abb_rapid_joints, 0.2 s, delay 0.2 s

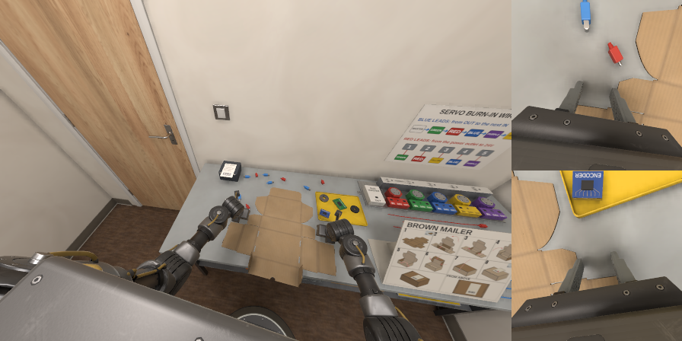R joints 15 6 -15 73 -13 -66 26, 565 -212 823, 35 1 -94, 3 -100 0, 50. L joints 14 8 -18 75 -13 -67 31, 555 216 822, 34 1 -94, 2 -100 0, 50. Torso joints 943. Base. Camera 128 21 1641, 68 18 -71, 26 -97 0
T_ROB_R: MoveAbsJ [15.3,6.2,-15.4,72.8,-12.9,-65.7,26.3], vmax, fine, tool0;
T_ROB_R: g_MoveTo 50.2;
T_ROB_L: MoveAbsJ [14.3,7.7,-17.7,74.8,-12.6,-66.7,31.2], vmax, fine, tool0;
T_ROB_L: g_MoveTo 49.8;
Set_torso [943.0];
Set_base [0.0,0.0,0.0];

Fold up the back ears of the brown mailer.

T_ROB_R: MoveAbsJ [15.7,5.9,-17.3,71.2,-11.2,-64.5,26.4], vmax, fine, tool0;
T_ROB_L: MoveAbsJ [14.7,7.4,-19.5,73.1,-11.0,-65.4,31.3], vmax, fine, tool0;
